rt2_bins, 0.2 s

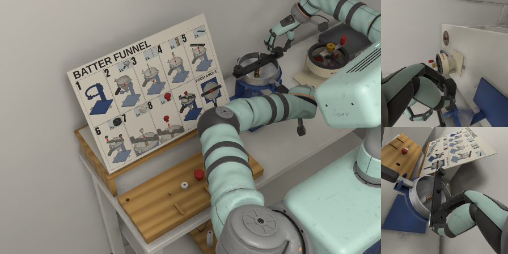R 599 -348 220, 0 1 -100, 48 88 1, 23, tips 13 21 104, 20 56 106, 6 57 105. L 445 -269 186, 71 0 -71, 0 100 0, 18, tips 11 -24 104, 17 -54 105, 2 -55 105. Base. Camera -239 542 1230, 55 -37 -75, -57 -82 -1

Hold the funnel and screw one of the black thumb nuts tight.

0 128 128 129 127 128 62 230 128 129 127 128 127 128 128 128 127 128 128 128 128 128 128 243 128 128 128 128 128 128 128 128 128 128 128 128
